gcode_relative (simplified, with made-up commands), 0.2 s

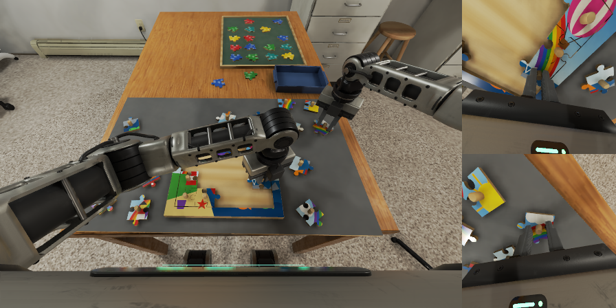R 540 -322 32, 0 -1 -100, -59 -81 1, 26. L 336 -87 41, 0 0 -100, 37 -93 0, 10. Base. Head 0 57. Camera 110 0 514, 54 0 -84, 0 -100 0

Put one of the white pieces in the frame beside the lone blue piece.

T1 G91 G1 X-0.1 Y0.0 Z-0.3 A0.0 B0.0 C0.0 S0.3
T2 G91 G1 X0.0 Y0.0 Z0.0 A0.0 B0.0 C0.0 S0.3
